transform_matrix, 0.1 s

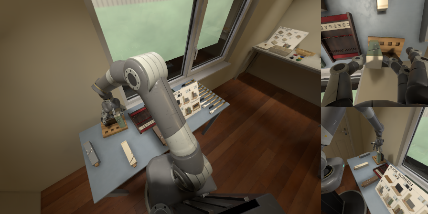R 545 343 204, 3 3 -100, -20 98 2, 38, tips 0 -32 176, 30 94 176, 0 30 178, -30 95 176. Base. Camera 13 138 873, 61 -16 -78, -25 -97 0
matrix: -0.980 -0.196 0.033 0.545 -0.195 0.980 0.032 0.343 -0.038 0.025 -0.999 0.204; gripper: 0.038; thumb: 0.000 -0.032 0.176; index: 0.030 0.094 0.176; middle: 0.000 0.030 0.178; ring: -0.030 0.095 0.176
base: 0.000 0.000 0.000

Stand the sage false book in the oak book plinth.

matrix: -0.980 -0.195 0.032 0.545 -0.195 0.980 0.028 0.342 -0.037 0.022 -0.999 0.218; gripper: 0.041; thumb: 0.000 -0.034 0.175; index: 0.030 0.095 0.176; middle: 0.000 0.031 0.178; ring: -0.030 0.095 0.177
